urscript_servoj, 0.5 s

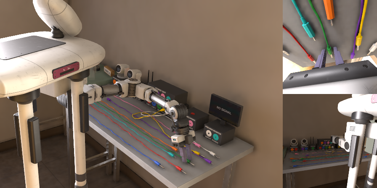R joints 16 86 89 102 -83 -70 -8, 410 -543 868, -13 -35 -93, 94 -34 0, 26. Torso joints 609. Base. Camera -817 -965 1729, 80 45 -40, 51 -86 6
servoj([0.2710, 1.4972, 1.5495, 1.7865, -1.4537, -1.2244, -0.1412])
rq_move(196)
set_torso([0.609])
set_base([0.000, 0.000, 0.0000])

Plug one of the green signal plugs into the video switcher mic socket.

rq_move(255)
set_base([0.000, 0.000, -0.0001])
